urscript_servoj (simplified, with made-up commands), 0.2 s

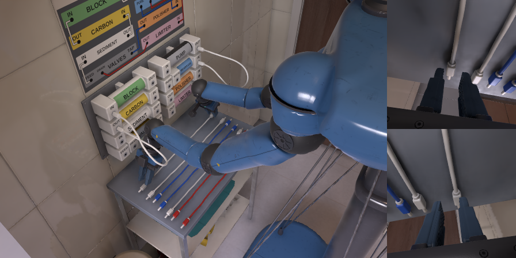R joints -6 31 53 -25 -86 99, 613 -254 782, 2 -42 -91, 100 0 2, 25. L joints -10 33 50 -25 -87 102, 614 219 784, 2 43 -90, -100 0 -2, 25. Torso joints 683. Base. Camera -58 728 1831, 45 -56 -70, -81 -59 -5
right: servoj([-0.1044, 0.5444, 0.9176, -0.4356, -1.4945, 1.7204])
right: rq_move(188)
left: servoj([-0.1710, 0.5698, 0.8777, -0.4376, -1.5141, 1.7865])
left: rq_move(188)
set_torso([0.683])
set_base([0.000, 0.000, 0.0000])

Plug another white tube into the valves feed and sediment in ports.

right: servoj([-0.0930, 0.5497, 0.8818, -0.4433, -1.4302, 1.7340])
left: servoj([-0.1609, 0.5556, 0.8729, -0.4387, -1.4667, 1.8263])
set_base([0.000, 0.000, 0.0002])
